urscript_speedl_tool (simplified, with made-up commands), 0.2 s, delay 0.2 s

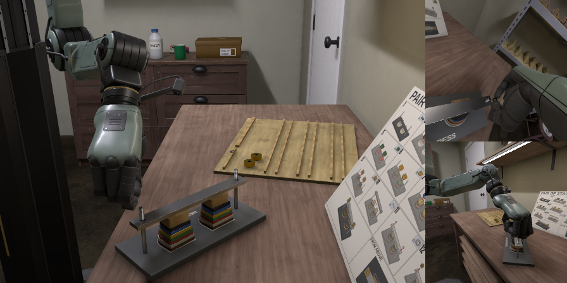R -143 339 616, 0 100 0, -3 0 -100, 1, tips 22 40 129, 24 68 131, 8 52 86, -13 48 77. Base. Camera 452, -1 35 94, 100 2 0

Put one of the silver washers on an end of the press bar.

speedl(in_tool([0.031, 0.008, 0.010, 0.00, 0.00, 0.00]), a=5)
rq_move(255)
set_thumb([0.000, 0.000, 0.000])
set_index([0.000, 0.000, 0.000])
set_middle([0.000, 0.000, 0.000])
set_ring([0.000, 0.000, 0.000])
set_base([0.000, 0.000, 0.00])
